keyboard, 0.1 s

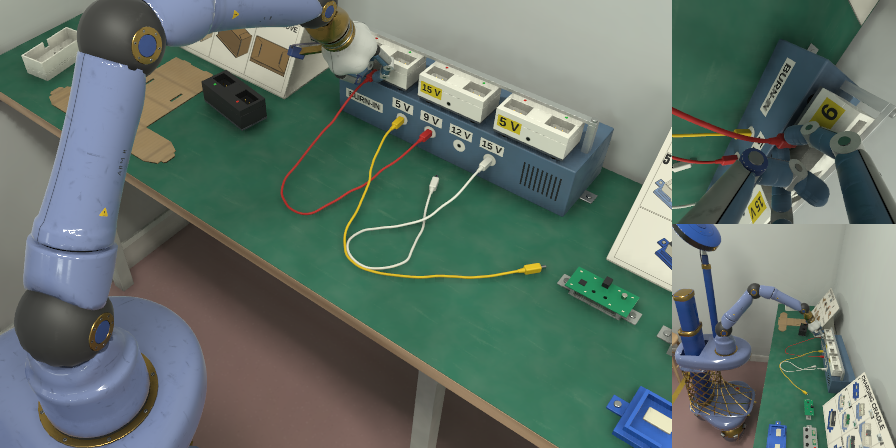R 49 751 1085, 37 82 45, 52 -58 63, 18, tips 0 28 102, 12 3 142, -10 2 142. Base. Camera 877, -1 72 70, 100 1 0

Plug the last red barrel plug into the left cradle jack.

> a1 s1 x4
